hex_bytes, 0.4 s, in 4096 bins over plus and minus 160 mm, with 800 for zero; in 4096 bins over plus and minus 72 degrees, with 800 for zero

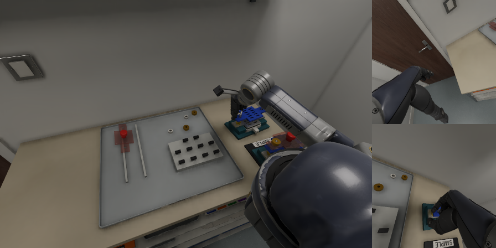R 194 461 531, 0 100 1, 9 -1 100, 6, tips 15 32 124, 15 62 124, 6 44 74, -10 40 66, -21 39 59. L -562 261 -60, 0 100 0, 56 0 -83, 96, tips 15 12 123, 21 -106 124, 4 -106 125, -13 -107 122, -28 -104 102. Base. Head -34 44. Camera 607, 0 70 72, 100 0 0

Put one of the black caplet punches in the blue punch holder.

A9A5E498A803807657E46800800800800800800800800800800800800800800800800800800800800800000800800800800800800800800800800800800800800800800800800800800
